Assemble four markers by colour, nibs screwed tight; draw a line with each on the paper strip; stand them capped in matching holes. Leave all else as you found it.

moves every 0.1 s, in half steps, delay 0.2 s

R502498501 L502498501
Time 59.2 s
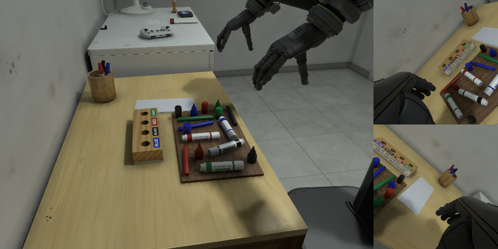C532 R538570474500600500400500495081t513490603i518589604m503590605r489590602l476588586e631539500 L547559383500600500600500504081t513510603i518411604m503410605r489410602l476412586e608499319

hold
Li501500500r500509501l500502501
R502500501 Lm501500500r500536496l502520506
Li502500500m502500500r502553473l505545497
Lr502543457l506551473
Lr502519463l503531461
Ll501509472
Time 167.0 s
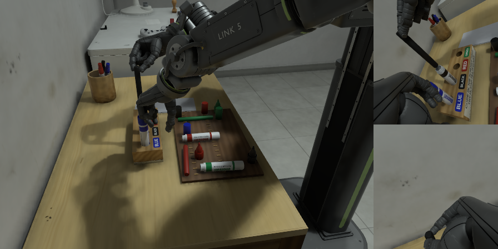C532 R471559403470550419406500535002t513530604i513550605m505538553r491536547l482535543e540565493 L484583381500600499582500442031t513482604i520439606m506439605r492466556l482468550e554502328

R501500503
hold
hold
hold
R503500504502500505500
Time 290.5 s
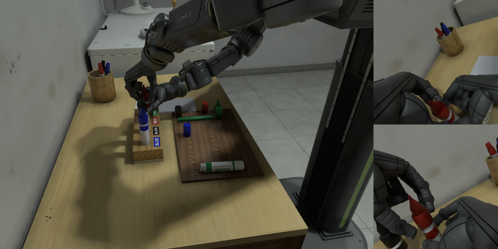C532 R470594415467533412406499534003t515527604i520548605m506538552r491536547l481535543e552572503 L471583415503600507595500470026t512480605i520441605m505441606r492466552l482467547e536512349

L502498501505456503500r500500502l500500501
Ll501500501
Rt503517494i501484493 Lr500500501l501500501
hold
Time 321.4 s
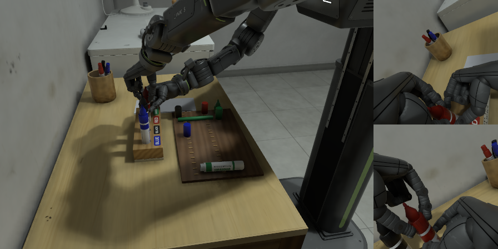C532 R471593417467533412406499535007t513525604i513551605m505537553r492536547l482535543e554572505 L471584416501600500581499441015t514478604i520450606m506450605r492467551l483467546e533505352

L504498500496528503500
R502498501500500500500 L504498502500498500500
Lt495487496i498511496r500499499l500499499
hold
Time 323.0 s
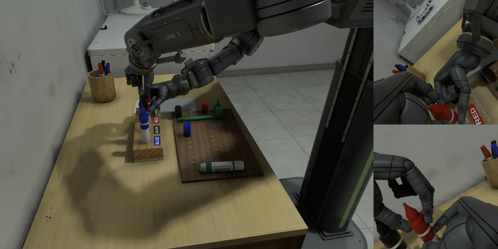C532 R471593417466533412406499535007t513524604i513551605m505537553r492536547l482535543e554572505 L471583416491600497528500404014t511477604i521449606m505451604r491464547l482465543e535515352

L506500496500568509500
L508498497500566509500
L509498496502566510500t502490498i497513496m500501500
L507498495502566510500t503490497i497514495
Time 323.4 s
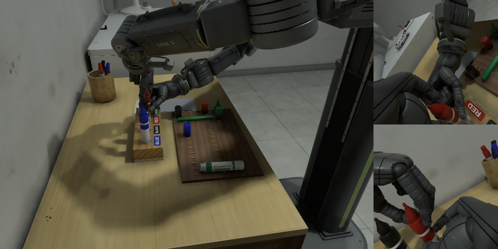C532 R471593417466533412406499535007t513524604i513550605m505537553r492536547l482535543e554572505 L471583416485599502490500401011t509475603i521448606m505453604r491464547l482465543e533520356

L505500494503566508500i496515495
L505500496502552505500t501490497m500499499
L506500496
hold
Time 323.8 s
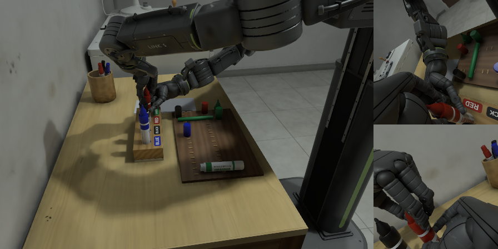C532 R471593417467533412406499535007t513524604i513550605m505537553r492536547l482535543e554572505 L471583416481598510453500412012t512475604i521448606m505454604r491464547l482465543e531522364

hold
hold
L503498499500500500500
hold
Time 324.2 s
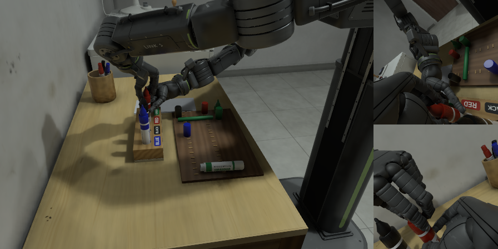C532 R471593417467533412406499535007t513524604i513550605m505537553r492536547l482535543e554572505 L471583416482597513442500418013t513477604i520449606m505453604r491464547l482465543e530523367

hold
hold
L503498499500500500500
Lt499487497m500500501
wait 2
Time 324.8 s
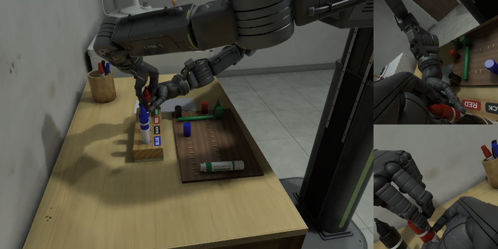C532 R471593417466533412406499535007t514524604i513550605m505537553r492536547l482535543e554572505 L471583416482597514442501418014t513477604i520449606m505453604r491464547l482465543e530523367

L504500500496490500500t499489497i498512495
L503500499495472497500t499495499i499505499
L503500499493434492500t500501500i500499500
L503500499492398485500t500501500i500499500m500498500e526488428
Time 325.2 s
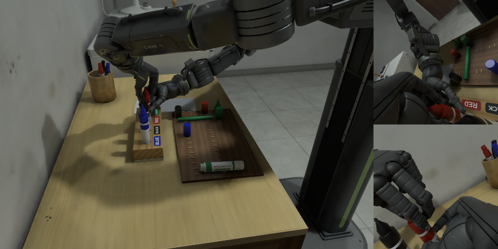C532 R471593417467533412406499535007t513524604i513550605m505537553r492536547l482535543e554572505 L471583416482597513445500417014t513477604i520449606m505452605r491464547l482465543e530523367

Rt504537480 L502498501496372482500t500502500i500499500m500498500
L501498503501362480500t501502500i500498500m500497500e519452436
L501496503506368483500t501504500i500495500m500495500
L501496503510378485500i500493499m500492500r500501504l500500502
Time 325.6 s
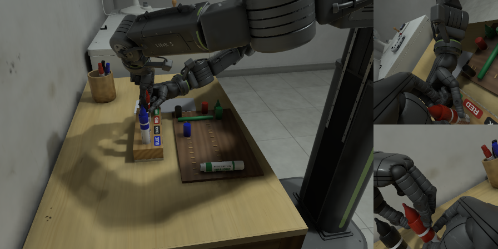C532 R471593417467533412406499535007t513525604i513551605m505537553r492536547l482535543e554572505 L471584416487599498500498400019t512479604i520447607m505449605r491464547l482465543e534521357

L502498501513388488500t500501500i500495499m500492500r500501503l500502504e496442491
L504498502514392489500t500498500i500498499m500496500r501502504l501503504e503486490
L502498501516392490500r500501504l501501504e510528489
L500496500513414496500i500501500m500501500r500500504l501500503
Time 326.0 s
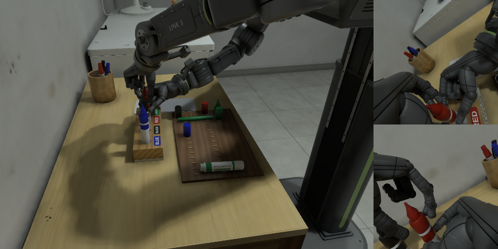C532 R471593417467533412406499535007t512525604i513551605m505537553r492536547l482535543e554572505 L471584416498600497565499424029t513482604i520440606m505441605r491465550l482466546e535510351

L496494498
Lr500500502
L499498502500494500500
hold
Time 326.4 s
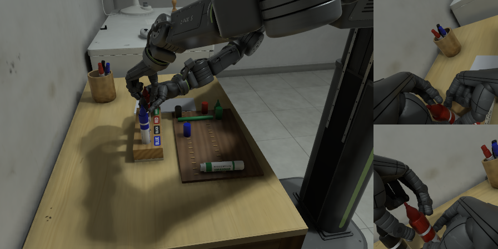C532 R471593417467533412406499535007t512525604i513551605m505537553r492536547l482535543e553572506 L471583416501600504591501459026t513480604i520441606m505441605r492466555l482467549e536514349

hold
hold
L503498499500504500500t500496500i500505500m500503500
L504498500500506500500t500495500i500506500m500504500
L503498499497514501500i500506500m500504500
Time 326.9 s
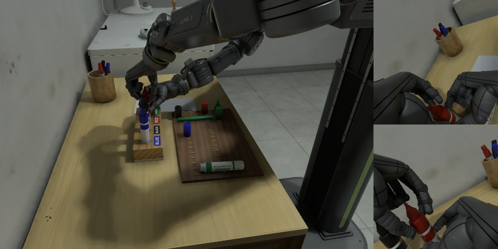C532 R471593417467533412406499535007t512525604i513551605m505537553r492536547l482535543e553572506 L471583416501600504592500461026t513480604i520441606m505441605r492466556l482467550e536514349

L502498501496522503500t500501500i500506500m500504500
L504500502494538504500i500501499m500504500
L504500502494554504500m500504500
L504498502493564505500m500505500
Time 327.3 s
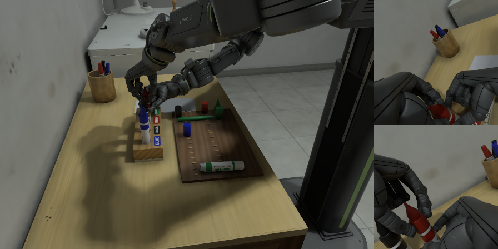C532 R471593417467533412406499535007t512525604i513551605m505537553r492536547l482535543e553572506 L471583416501600502589500454018t513477605i520447606m505446605r492466556l482467550e536513349

L502498501494568508500t500494499i500505499m500501499
L504498502494570508500t500489498i499508499m500503498r500500498l500500499
L504498502495570509500t501484496i499510498m500505497l500500498
L505498503495570509500t500490498i499508498m500503499r500500497
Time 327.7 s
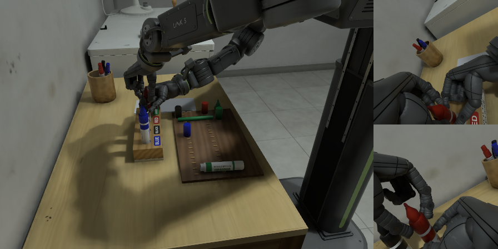C532 R471593417467533412406499535007t512525604i513551605m505537553r492536547l482535543e554572506 L471583416499600499572500431018t513479605i520447605m505449606r492466556l482467550e535512350

L506498501497570510500i498509497l500500498
L506498501497570510500t498492497r500500498l501500498
L504498500497568510500r500500498e493526526
L504498500498548508500t496492497r500500498l500500498
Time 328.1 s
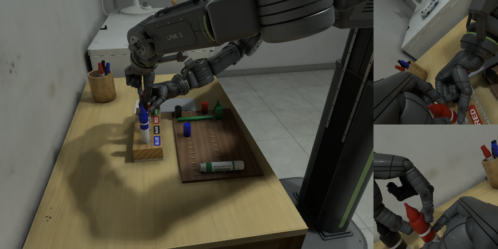C532 R471593417467533412406499535007t512525604i513551605m505537553r492536547l482535543e554572506 L471583416492600497535500406015t515476605i521448606m505449605r492466553l482467547e536517351

Rt506536480i507469483 L504498500500526504500t495490497r500500498
R502498501 L502498501500500500500t495488497i499510497m500503499r500500498l500500498
Lt494489497r500499498l500499498
hold
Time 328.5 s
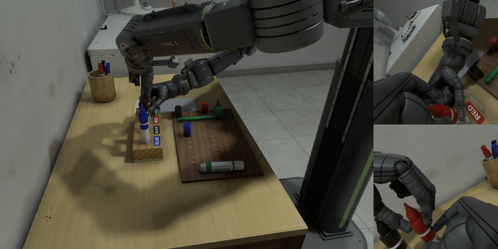C532 R471593417466533412406499535007t513525604i513551605m505537553r492536547l482535543e554572505 L471583416487599499505500400014t517476604i520448606m505450605r492467550l482467545e535520354

L503498499r500499499
hold
Rt504536481i506470484 Li499509497r500499499
Rt502518493i503485494 Lt497495499i499504499m500501500
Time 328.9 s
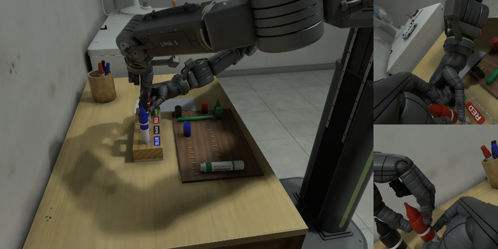C532 R471593417466533412406499535007t513525604i513551605m505537553r492536547l482535543e554572505 L471583416488599499508500400014t516476604i520448606m505450605r492466548l482466543e535520353

Rt500499500i500500501 Lt500501500i499500500m500499500r500501500
Ri499501500 Li500499500r500501501
Rt500499500i499501500 Lt499501500i500498500m500498500
Rt500499499i500502499 Lt499502500i500498500m500498500
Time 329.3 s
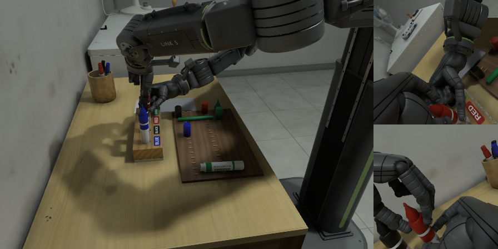C532 R471593417466533412406499535010t513523604i513552606m505537553r492536547l482535543e554572505 L471583416488599499508500400016t517477604i520447606m504449605r492466548l482466543e535520353

Rt500498499i500503499 Lt499503500i500497500m500496500
Rt500494500i500508500m500498503r500500502l500500502 Lt498505500i500494499m500492500r500500503l500501502
Rt500495500m500499506r500498505l501498504 Lt497503500l500501504
Rt500497501m500500507r500499503l500499503 Li500497499m501496500r500501503
